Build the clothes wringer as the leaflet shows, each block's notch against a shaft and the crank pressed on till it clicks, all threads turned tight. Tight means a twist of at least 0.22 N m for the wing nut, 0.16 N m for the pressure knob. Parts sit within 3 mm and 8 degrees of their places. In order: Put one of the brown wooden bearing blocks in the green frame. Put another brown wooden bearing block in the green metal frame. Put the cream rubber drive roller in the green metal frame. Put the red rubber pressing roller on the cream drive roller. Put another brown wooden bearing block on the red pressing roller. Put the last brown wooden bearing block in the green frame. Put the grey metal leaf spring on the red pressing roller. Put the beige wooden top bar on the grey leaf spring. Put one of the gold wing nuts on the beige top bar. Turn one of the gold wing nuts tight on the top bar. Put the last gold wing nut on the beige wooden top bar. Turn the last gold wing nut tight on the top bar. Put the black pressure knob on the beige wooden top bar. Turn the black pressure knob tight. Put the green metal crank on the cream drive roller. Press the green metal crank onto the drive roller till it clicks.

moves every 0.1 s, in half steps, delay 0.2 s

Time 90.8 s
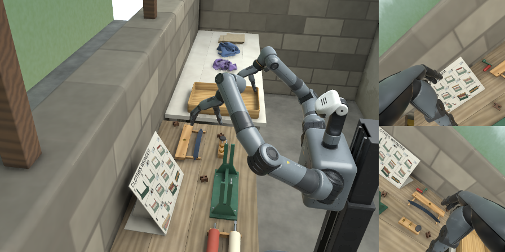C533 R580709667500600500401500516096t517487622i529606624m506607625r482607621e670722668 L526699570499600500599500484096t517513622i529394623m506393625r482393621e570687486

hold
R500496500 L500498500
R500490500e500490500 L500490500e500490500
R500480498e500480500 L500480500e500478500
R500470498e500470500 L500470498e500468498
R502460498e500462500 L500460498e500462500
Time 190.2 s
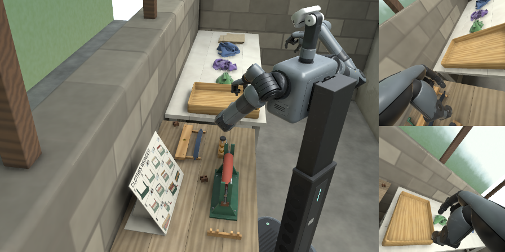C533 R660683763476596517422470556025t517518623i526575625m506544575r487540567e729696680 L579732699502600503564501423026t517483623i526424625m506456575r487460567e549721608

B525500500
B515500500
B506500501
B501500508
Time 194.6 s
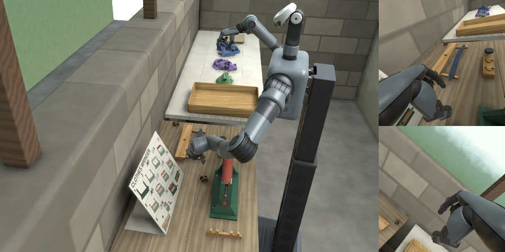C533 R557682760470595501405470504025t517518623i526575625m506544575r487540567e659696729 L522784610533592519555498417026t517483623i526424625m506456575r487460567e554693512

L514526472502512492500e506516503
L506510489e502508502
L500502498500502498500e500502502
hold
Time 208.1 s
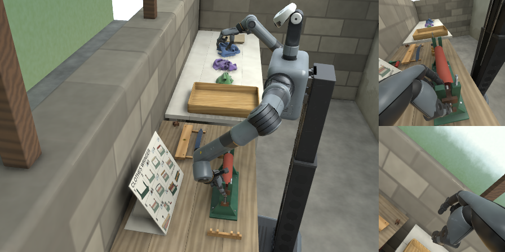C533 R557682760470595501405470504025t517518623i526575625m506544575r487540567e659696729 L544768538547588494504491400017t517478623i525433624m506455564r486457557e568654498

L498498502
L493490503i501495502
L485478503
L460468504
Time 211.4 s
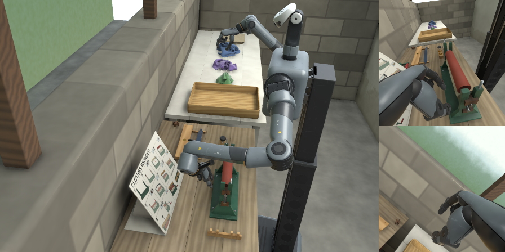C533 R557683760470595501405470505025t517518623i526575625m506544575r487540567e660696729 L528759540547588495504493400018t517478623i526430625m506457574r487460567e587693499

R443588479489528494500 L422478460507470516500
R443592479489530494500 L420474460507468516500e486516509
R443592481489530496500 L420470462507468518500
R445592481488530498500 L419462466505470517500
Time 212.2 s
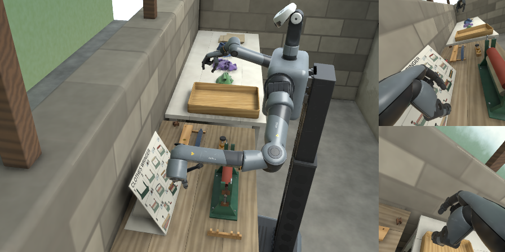C533 R535718752477597495413482545026t517517623i526575625m506544575r487540567e652703728 L497746526524595519544506410018t517478623i526430625m506457574r487460567e581696501

R447592481487530502500 L481392502500470518500
R447592479487530502500 L491390504500470518500
R445592479487530502500 L497392506498468518500
R443592479487530504500 L499394506498468518500
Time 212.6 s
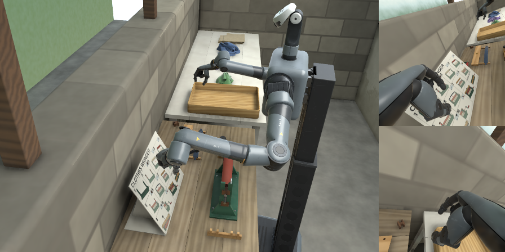C533 R523738748477597490425489565026t517517623i526575625m506544575r487540567e640714723 L487725525507597523561514422018t517478623i526430625m506457574r487460567e584693499

R443592479489532504500 L499394506497470518500e533484490
R445592479489532504500 L499392506497470518500e524480491
R445594479489530506500i500501500 L498402508497472516500
R445594479489530506500 L501424506496478511500
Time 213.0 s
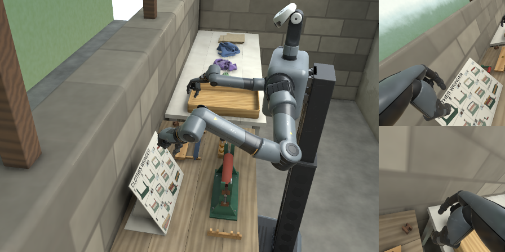C533 R510757743472595486442495581026t517517623i526575625m506544575r487540567e627724712 L486701526488597521575523438018t517478623i526430625m506457574r487460567e592690497

R445594477489530506500 L499452504496486507500
R445592477488530508500e428504453 L498480502
R449584478490528508500e430496462
R460564484493522507500
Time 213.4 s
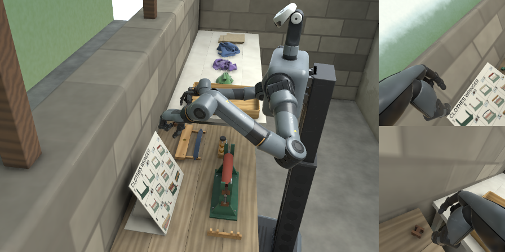C533 R498777739466593484461502592026t517517623i526576625m506544575r487540567e612728701 L486684527476596515582528451018t517478623i526430625m506457574r487460567e594687496

R478542489497514504500
R493520496500508502500
hold
hold
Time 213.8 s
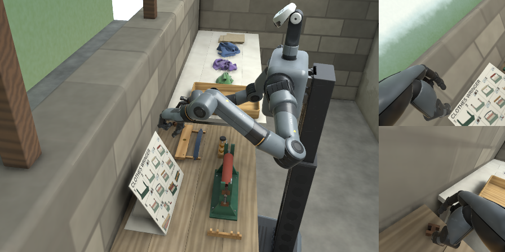C533 R489791735460590485476506597026t517517623i526576625m506544575r487540567e600727695 L485684527476596515582529451018t517478623i526430625m506457574r487460567e594687496

hold
R502510500498500502500 L500500500
R504522501496502501500
R506532501496502501500
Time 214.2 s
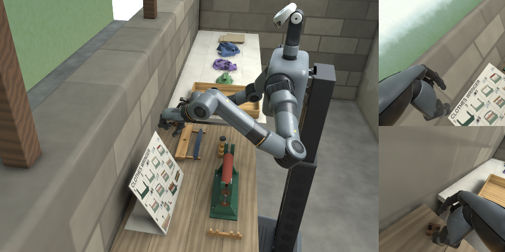C533 R489792735459590485477506597026t517517623i526576625m506544575r487540567e599727694 L486684527476596515582529451018t517478623i526430625m506457574r487460567e594687496

R504536501
R502534500
R500530500
R500522500
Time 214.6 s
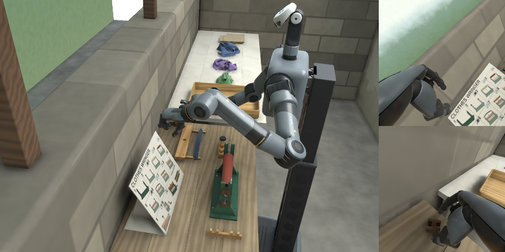C533 R490798735458589483478508597026t517517623i526576625m506544575r487540567e598727693 L486684527476596515582529451018t517478623i526430625m506457574r487460567e594687496

R500512498
hold
R500502500
R500500500498500500500
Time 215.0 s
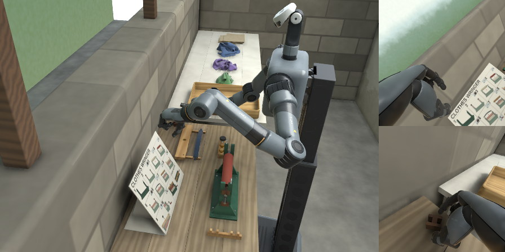C533 R490803735458589484478508597026t517517623i526576625m506544575r487540567e595726693 L486684527476596515582529451018t517478623i526430625m506457574r487460567e594687496

R500500500
hold
hold
hold
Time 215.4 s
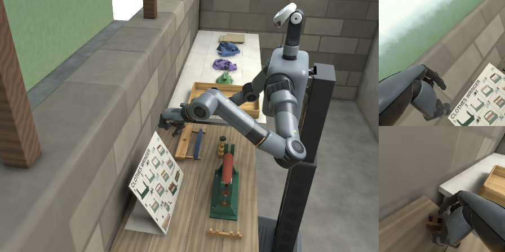C533 R490803735458589483478509597026t517517623i526576625m506544575r487540567e595726693 L486684527476596515582529451018t517478623i526430625m506457574r487460567e594687496

R502500502502500500500t500505500i500495500
R501500504
hold
Rt500504500i500496500
Ri500496500
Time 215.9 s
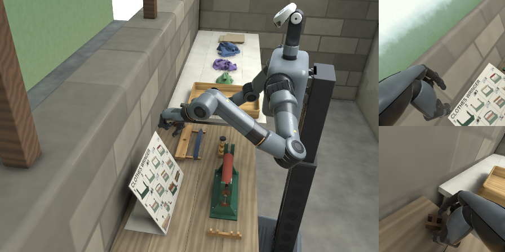C533 R490803735458589484478508597021t517520623i526572625m506544575r487540567e595726693 L486684527476596515582529451018t517478623i526430625m506457574r487460567e594687496

Rt500503500i500496500
Rt500503500i500496500
Rt500504500i500496500
Ri500496500
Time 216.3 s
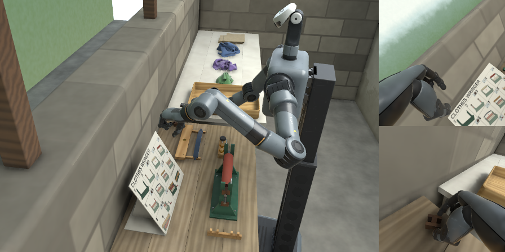C533 R490803735458589484478508597015t517524623i525568625m506544575r487540567e595725693 L486684527476596515582529451018t517478623i526430625m506457574r487460567e594687496

Rt499500500i500499500
R500496500t500506499i499493498m500500499r500500499
R500490500t501513496i499487495m500500497r500500497
R500480500t503518495i499483494
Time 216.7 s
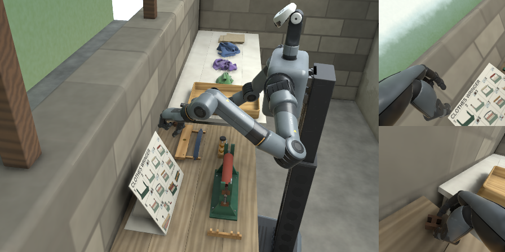C533 R490803735458589484478508597012t517525624i525566625m506544575r487540567e595725693 L486684527476596515582529451018t517478623i526430625m506457574r487460567e594687496

R500472500m500500497r500500497
R500464500t504518495i499484494m500500497r500500497
R500458502m500500497
R502462502m500500497r500500497
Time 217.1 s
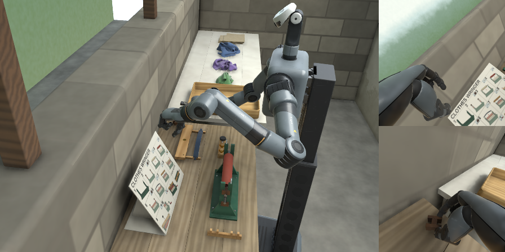C533 R490799735458589483478508597010t516527623i525564624m506544572r487540564e597726693 L486684527476596515582529451018t517478623i526430625m506457574r487460567e594687496

R500470500m500500497r500500497
R500484500
Rm500500497r500501497
hold
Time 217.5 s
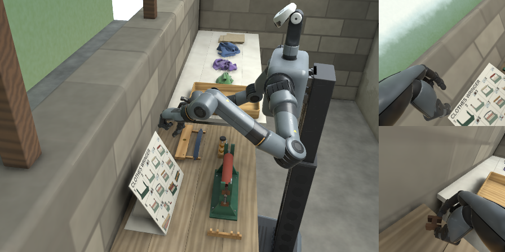C533 R490791736458589483478508597010t516527623i525564624m506544568r487541560e600728694 L486684527476596515582529451018t517478623i526430625m506457574r487460567e594687496

hold
R509484483500492500500m500501498r500501499
R521468465500482500500
R530454449500472500500e567516513
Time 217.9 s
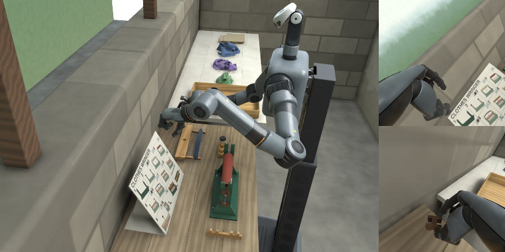C533 R490790735458589483478508597010t516527623i525564624m506544565r487542557e600728694 L486684527476596515582529451018t517478623i526430625m506457574r487460567e594687496

R537444438500466500500
R539442434498462500500
R537446434498462502500
R535450436498462502500
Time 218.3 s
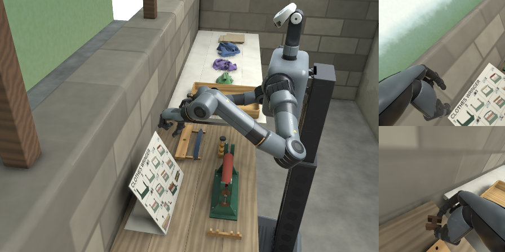C533 R497780724462589475457507590010t516527623i525564624m506545563r486542556e613731696 L486684527476596516582529451018t517478623i526430625m506457574r487460567e594687496

R535454438496462499500
R532456439496462499500
R532458439498462500500e535482538
R530462441498462500500e529480538
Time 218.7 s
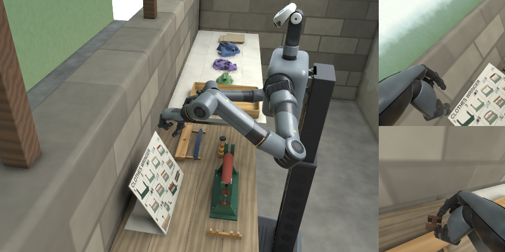C533 R505769709470589465434508575010t516527623i525564624m506545563r486542556e626731700 L486684527476596516582529451018t517478623i526430625m506457574r487460567e594687496

R530466443498460500500t505517495r500501500
R529470445498462500500
R527472444498462500500
R525474444498462500500
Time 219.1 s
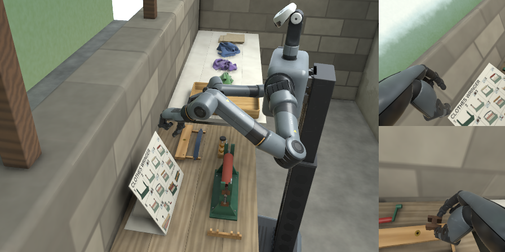C533 R513761696481588458416507553010t516527623i525564624m506545563r486543556e633727707 L486684527476596515582529451018t517478623i526430625m506457574r487460567e594687496

R525476446498462500500
R525478446498462500500
R525482446498462498500
R523482447498462498500
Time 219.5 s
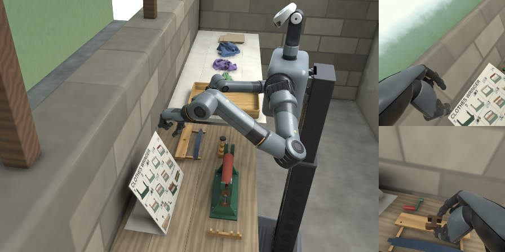C533 R519755684493588454404507528010t516527623i525564624m506545563r486543556e635723713 L486684527476596515582529451018t517478623i526430625m506457574r487460567e594687496

R523482447498462500500
R523484445498464500500
R523484443498464500500
R524484441498462500500
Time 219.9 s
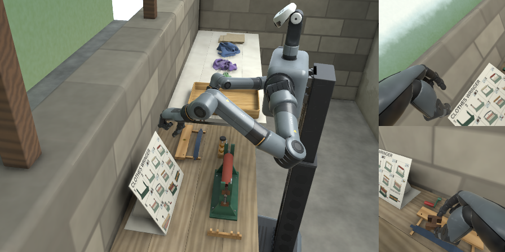C533 R525752672507588453400508500010t516527623i525564624m506545563r486543556e634719718 L486684527476596515582529451018t517478623i526430625m506457574r487460567e594687496

R524482441498462500500
R524484440500464498500
R525484438500464498500
R525486436498464500500
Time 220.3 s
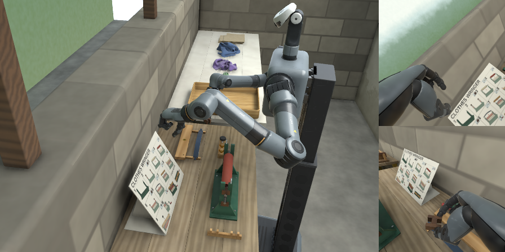C533 R531748659520588457404508472010t516527623i525564624m506545563r486543556e629717721 L486684527476596515582529451018t517478623i526430625m506457574r487460567e594687496

R527486434498462500500
R528486432500462500500
R526486430500464500500
R526486428500464498500
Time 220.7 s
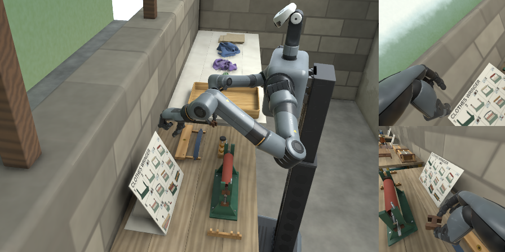C533 R537745645531588464416508447010t516527623i525564624m506545563r486543556e621717721 L486684527476596515582529451018t517478623i526430625m506457574r487460567e594687496

R527486424500464498500
R529488424500464500500
R530488422498464500500
R530488422498462500500
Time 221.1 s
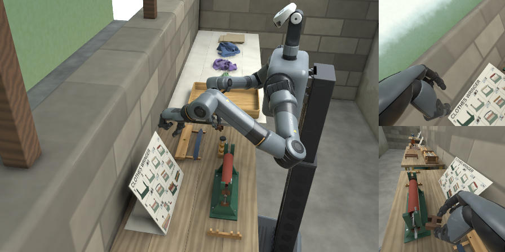C533 R544743630540588475433509426010t516527623i525564624m506545563r486543556e610718717 L486684527476596515582529451018t517478623i526430625m506457574r487460567e594687496

R529488424500464500500
R524490440500472500500
R517492456500480500500
R509496477500490500500
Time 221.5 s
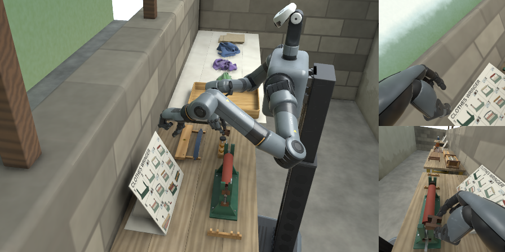C533 R551740614545588486456509411010t516527623i525564624m506545563r486543556e597718710 L486684527476596515582529451018t517478623i526430625m506457574r487460567e594687496

hold
hold
hold
hold
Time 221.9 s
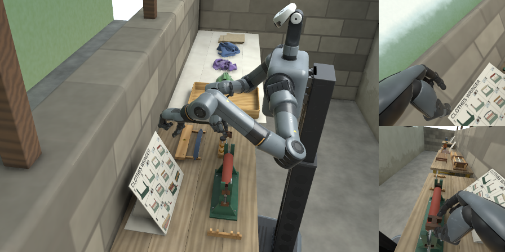C533 R552740610546588490462509408010t516527623i525564624m506545563r486543556e592718706 L486684527476596515582529451018t517478623i526430625m506457574r487460567e594687496

hold
R508506502500496500500
R516512503500494500500
R516522503500494500500
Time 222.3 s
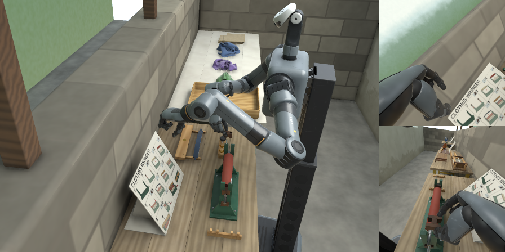C533 R552740610546588489462509408010t516527623i525564624m506545563r486543556e592718706 L486684527476596515582529451018t517478623i526430625m506457574r487460567e594687496

R512530502500496500500
R508536502
R502536500
R500530500
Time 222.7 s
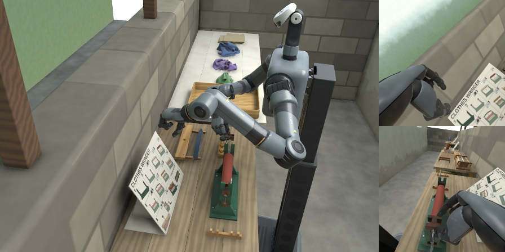C533 R555745610546588491466509407010t516527623i525564624m506545563r486543556e595719707 L486684527476596515582529451018t517478623i526430625m506457574r487460567e594687496

R502522500
hold
R500502500502500502500t505518495i498483494
hold
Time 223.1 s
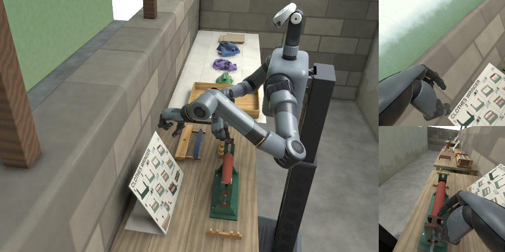C533 R555751610547588491466509407010t516527623i525564624m506545563r486543556e596720706 L486684527476596515582529451018t517478623i526430625m506457574r487460567e594687496

hold
R499500504490498500500
R499502506482498500500
R499504506485500501500
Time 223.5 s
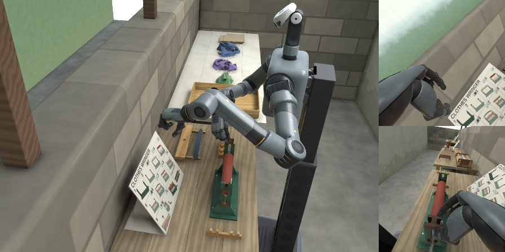C533 R555751610546588491466508406011t517527623i525564624m506545563r486543556e596720706 L486684527476596515582529451018t517478623i526430625m506457574r487460567e594687496

R502504502
R500502500
R500504500
hold
